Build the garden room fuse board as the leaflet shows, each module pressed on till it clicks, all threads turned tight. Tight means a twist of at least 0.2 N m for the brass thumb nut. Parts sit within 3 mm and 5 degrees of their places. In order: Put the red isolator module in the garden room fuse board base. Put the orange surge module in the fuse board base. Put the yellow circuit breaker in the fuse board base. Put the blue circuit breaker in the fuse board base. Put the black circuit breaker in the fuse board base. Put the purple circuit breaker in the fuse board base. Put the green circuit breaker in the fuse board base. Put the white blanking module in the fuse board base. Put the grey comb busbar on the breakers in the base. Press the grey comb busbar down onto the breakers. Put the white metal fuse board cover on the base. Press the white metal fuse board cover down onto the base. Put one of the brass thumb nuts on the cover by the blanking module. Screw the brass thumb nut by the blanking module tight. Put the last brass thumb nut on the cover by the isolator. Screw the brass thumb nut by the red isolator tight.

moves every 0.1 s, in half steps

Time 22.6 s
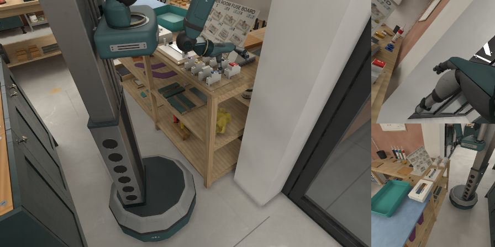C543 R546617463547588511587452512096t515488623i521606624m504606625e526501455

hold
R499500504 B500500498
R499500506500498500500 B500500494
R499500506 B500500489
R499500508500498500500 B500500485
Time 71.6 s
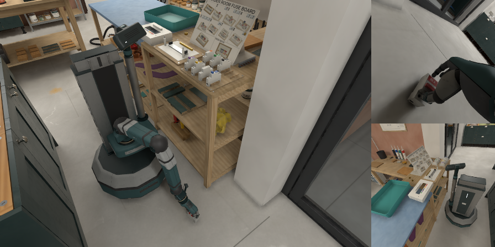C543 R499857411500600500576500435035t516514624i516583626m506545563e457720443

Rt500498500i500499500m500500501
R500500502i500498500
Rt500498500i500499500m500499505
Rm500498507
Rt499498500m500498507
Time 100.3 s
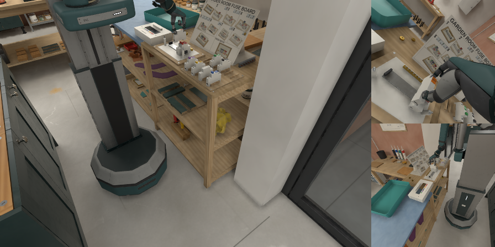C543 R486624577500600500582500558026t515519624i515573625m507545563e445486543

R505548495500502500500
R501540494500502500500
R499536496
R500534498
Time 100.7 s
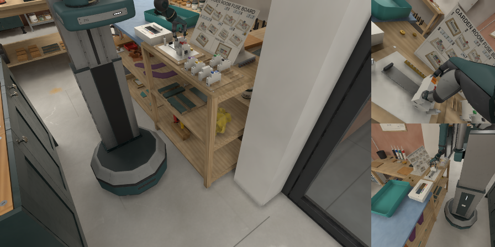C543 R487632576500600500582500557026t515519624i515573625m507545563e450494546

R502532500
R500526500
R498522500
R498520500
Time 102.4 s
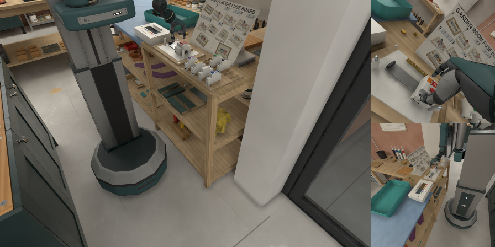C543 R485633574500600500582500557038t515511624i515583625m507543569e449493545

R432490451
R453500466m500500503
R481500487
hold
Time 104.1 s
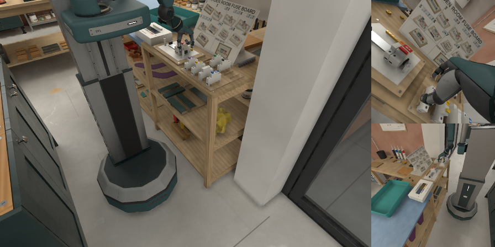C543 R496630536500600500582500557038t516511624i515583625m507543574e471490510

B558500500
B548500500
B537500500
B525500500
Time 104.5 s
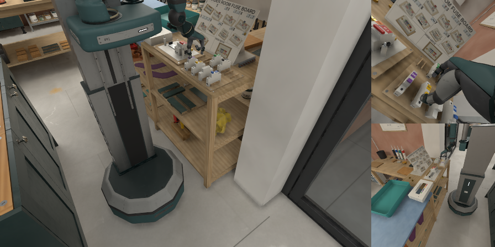C543 R510630516500600500582500557038t516511624i515583625m507543574e483490493

B512500500
hold
hold
hold
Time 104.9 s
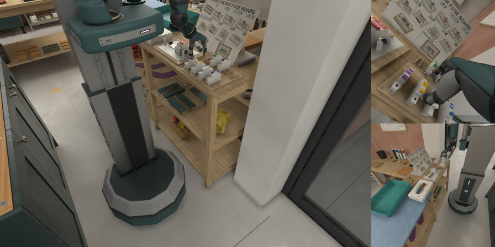C543 R511630514500600500582500557038t516511624i515583625m507543574e484490491

hold
R502526500
R500550502t500505500i500495500
R498558502
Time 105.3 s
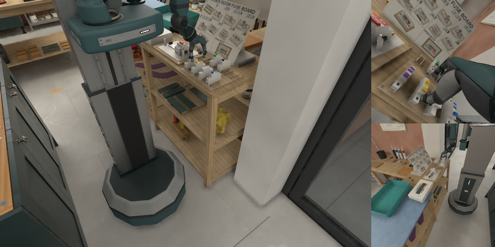C543 R511634514500600500582500557038t516511624i515583625m507543574e487495493

R500546500
R500526498t500504500i500495500
Ri500495500
Rt500503500i500495500
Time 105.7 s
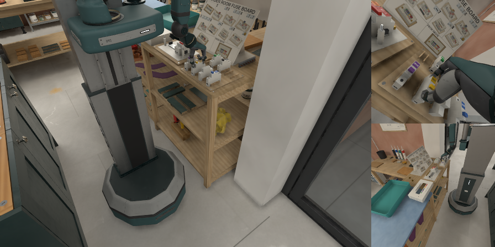C543 R511642514500600500582500557028t516517624i515576626m507543574e490501495

Rt500503500i500495500
Rt500502500i500497500
Rt500508499i501492498m500500498
Rt501514498i502486497m500500497
R498490500t501516497i502485496
R498474500t501517497i501485497m500500497
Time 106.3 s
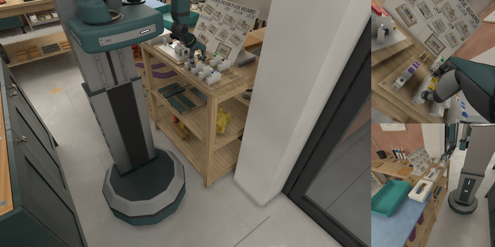C543 R511641514500600500582500557025t515518624i516573625m507543572e489500494

R500440500m500500497
R502410502i501485497m500500497
R510400508m500500497
R522412520500498500500
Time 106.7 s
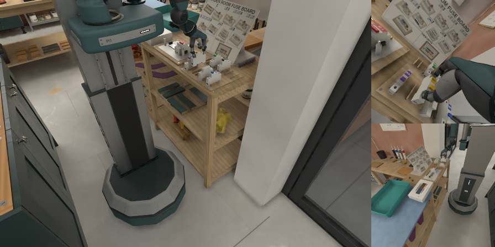C543 R512626515500600500582500557025t515519624i515573625m507544568e482486489

R548446542m500500497
R567480557
R551498544498498502500m500500497
R522500518
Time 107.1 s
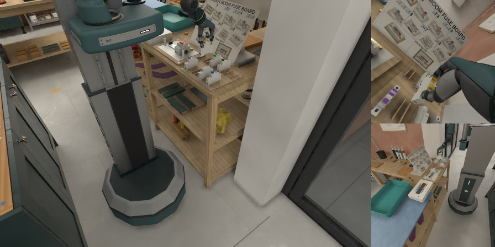C543 R522619523500600500582500558025t515519624i515573625m507544566e479482488

hold
R498498498502500498500m500501498
hold
R500500500
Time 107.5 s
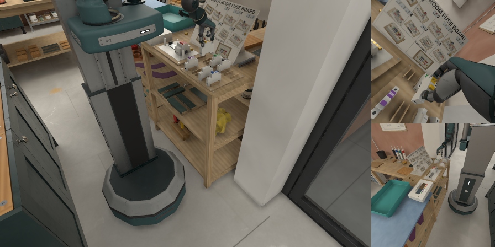C543 R523619524500600500581500558025t515519624i515573625m507544563e479482489

hold
B494500500
B482500500
B469500500
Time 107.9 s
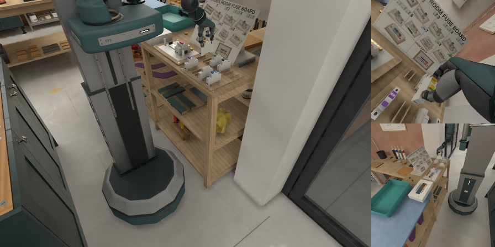C543 R522619526500600500581500558026t515519624i515573625m507545563e478482491

B457500500
B447500500
B440500500
B435500500
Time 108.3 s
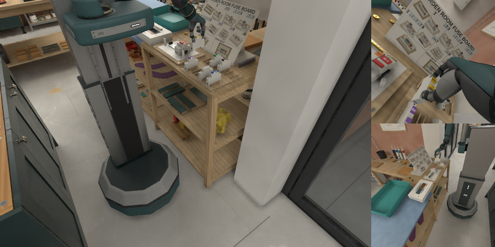C543 R510619543500600500581500558026t515519624i515573625m507545563e466482508

B432500500
B433500499
B436500500
B442500500
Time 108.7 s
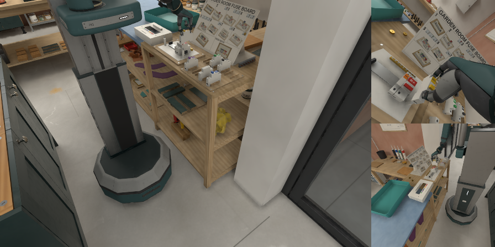C543 R494619566500600500581500558026t515519624i515573625m507545563e451482530

B450500500
B461500500
B473500500
B487500500
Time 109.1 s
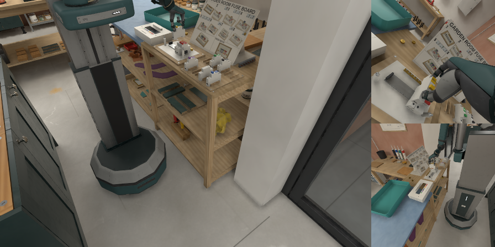C543 R484619580500600500581500558026t515519624i515573625m507545563e441482544

hold
hold
R502524498 B500500500
R500550498500502500500
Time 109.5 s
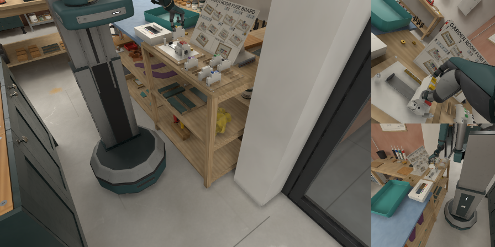C543 R484620580500600500582500558026t515519624i515573625m507545563e441484545

R501558496
R505548493500502500500
R503540493
R500536498
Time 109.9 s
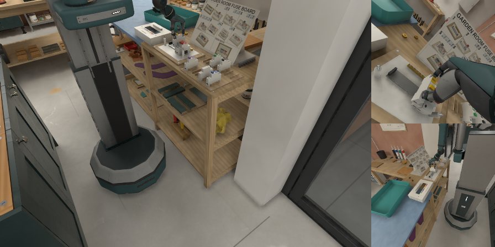C543 R485631579500600500582500557026t515519624i515573625m507545563e447492549

R498534500
R500532500
R500526498
R500522498
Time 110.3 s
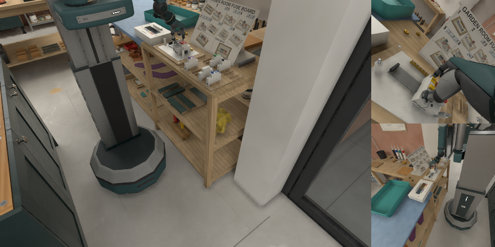C543 R485638579500600500582500557026t515519624i515573625m507545563e449498550

R500520500
R498522498
R500520498
hold
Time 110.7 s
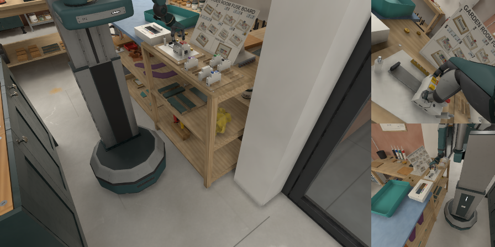C543 R485640580500600500582500557026t516518624i515573625m507545563e450500551

hold
R498506498t500512498i501488498
R498500498t500504500i500496500
R500498498t500499500i500501500
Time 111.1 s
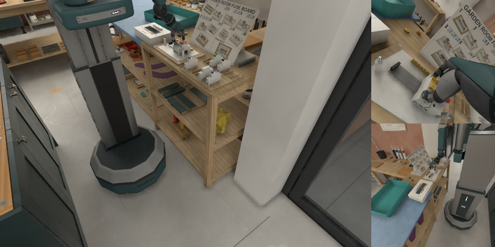C543 R485639580500600500582500557026t515518624i515573625m507545563e450500551

R500494498t500497500i500503500
R500482498t500495500i500504500
R497470496t500492500i500508500m500499505
R484460489t500495500m500498507
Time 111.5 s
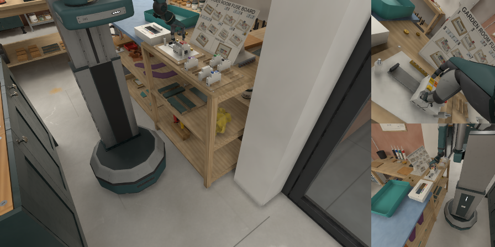C543 R485637579500600500582500557031t515515624i515577625m507545563e449497550

R465458476m500499509
R444472461i500501500
R435490453m500501505
R453500466
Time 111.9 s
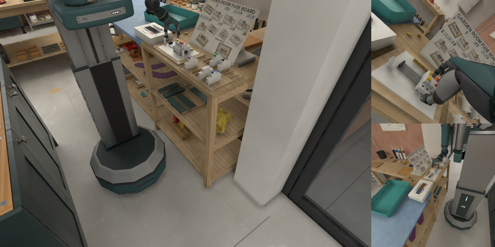C543 R475630572500600500582500557038t515511624i515583625m507543572e446490548

R481500485
hold
hold
hold
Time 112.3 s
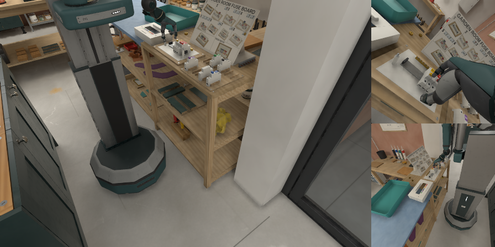C543 R472630570500600500582500557038t515511624i515583625m507544574e445490547

B505500500
B514500500
B525500500
B535500500
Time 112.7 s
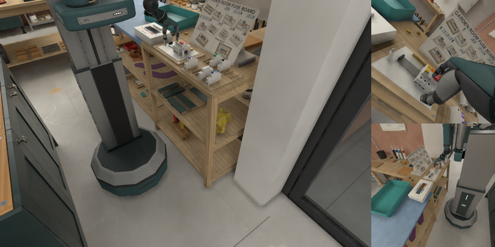C543 R476630565500600500582500557038t515511624i515583625m507544574e448490543

B544500500
B552500500
B559500500
B564500500
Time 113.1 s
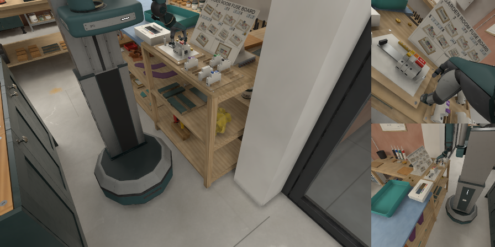C543 R489630547500600500582500557038t515511624i515583625m507544574e460490526

B569500500
B571500500
B572500501
B571500501
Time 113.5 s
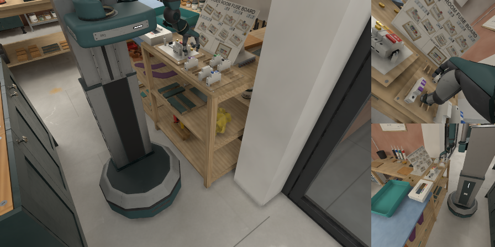C543 R503630526500600500582500557038t515511624i515583625m507544574e476490503

B570500500
B566500500
B560500500
B554500500
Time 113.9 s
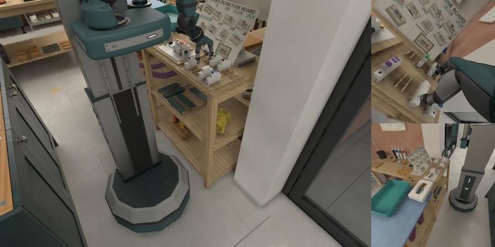C543 R519630503500600500582500557038t515511624i515583625m507544574e492490480

B546500500
B537500500
B527500500
B517500500
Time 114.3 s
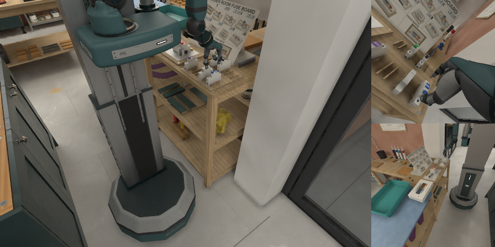C543 R528630489500600500582500557038t515511624i515583625m507544574e501490467

hold
hold
hold
hold
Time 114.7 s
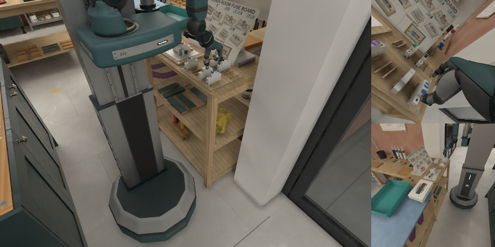C543 R528630489500600500582500557038t515511624i515583625m507544574e502490466

hold
R504518497500502500500
R505536495
R505542495500502500500
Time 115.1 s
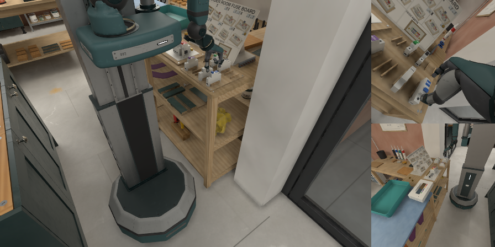C543 R529635488500600500583500556038t515511624i515583625m507544574e504493466

R504536497t499505500i500495500
R500532498
R498528500t500505500i500495500
R500518500t500504500i500495500
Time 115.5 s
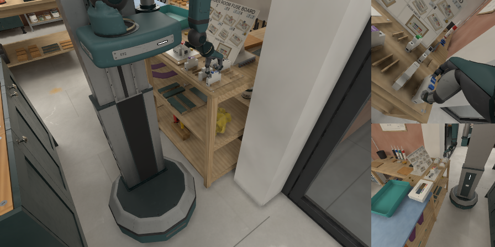C543 R529641488500600500583500556031t515515624i515578625m507544574e507500468

Rt500504500i500495500
R500500498i500495500
Rt500499500i500494500
Rt501504499i501494499
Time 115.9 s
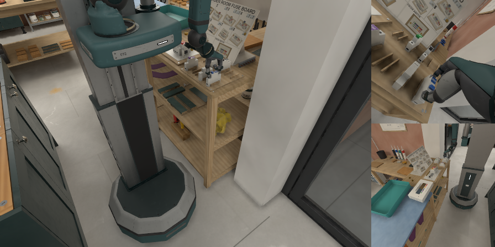C543 R529642488500600500583500556028t515516624i515574626m507544574e508501468

Rt501511498i501489498m500500497
R500498500t501518497i502486497
R500488500m500500497
R500472500t501518497i502485496m500500497
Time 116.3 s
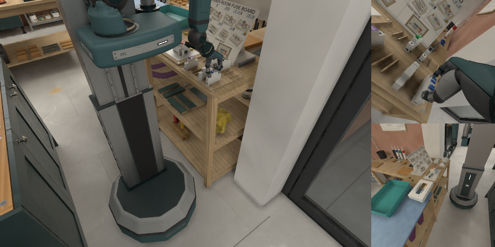C543 R530640488500600500583500556025t515518624i515573625m507544571e507500468

R500440500t501517497m500500497
R500412502m500500497
R510400510
R522412522500498500500m500500497
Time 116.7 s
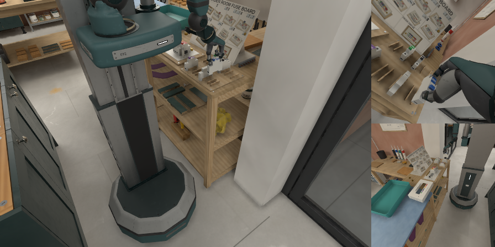C543 R531623489500600500583500556025t515518624i515573625m507544568e500485463

R547446546
R562480562500496500500
R545498549m500500497
hold
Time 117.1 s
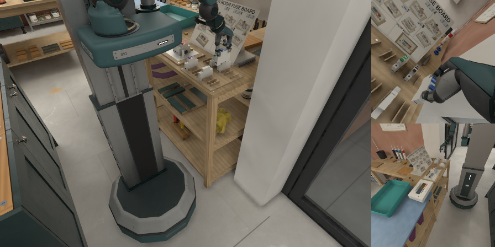C543 R541619499500600500582500558025t515518624i515573625m507544565e497482463

R500496502
Rm500501499
hold
B495500500
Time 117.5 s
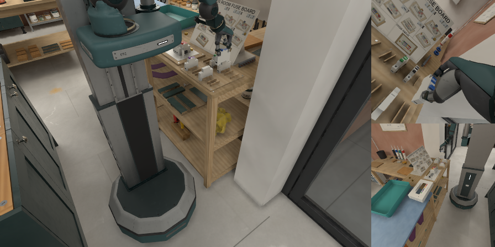C543 R540619499500600500582500558026t515518624i515573625m507545563e497482463

R500500498 B487500500
B477500500
B467500501
B458500501
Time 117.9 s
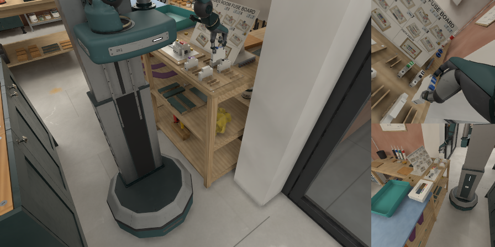C543 R536619505500600500582500558026t515518624i515573625m507545563e492482470

B451500501
B444500500
B437500501
B432500501
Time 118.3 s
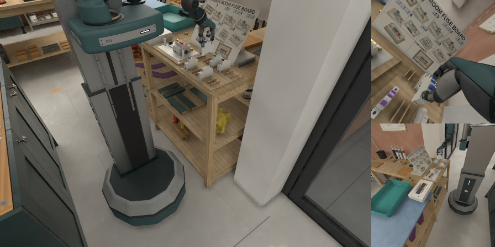C543 R521619527500600500581500558026t515518624i515573625m507545563e479482489

B430500501
B428500501
B427500501
B427500501
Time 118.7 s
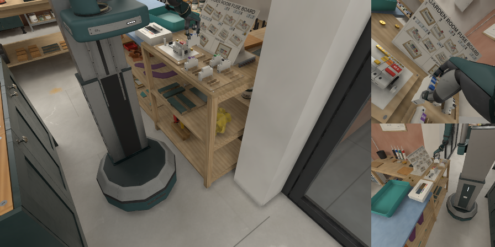C543 R506619549500600500581500558026t515518624i515573625m507545563e462482513

B430500501
B433500501
B438500501
B445500501
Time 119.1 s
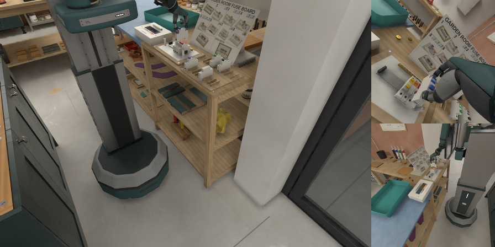C543 R489619572500600500581500558026t515518624i515573625m507545563e446482536

B452500501
B460500500
B468500500
B478500500
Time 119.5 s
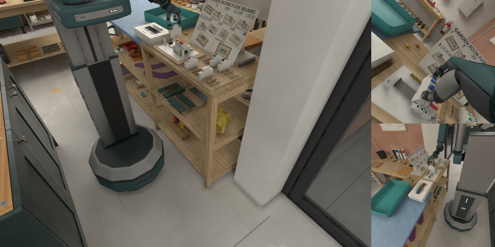C543 R479619586500600500581500559026t515518624i515573625m507545563e436482550

B488500500
hold
hold
hold
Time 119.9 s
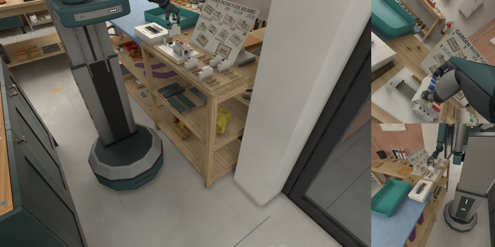C543 R478619588500600500581500558026t515518624i515573625m507545563e434482552

hold
hold
hold
hold
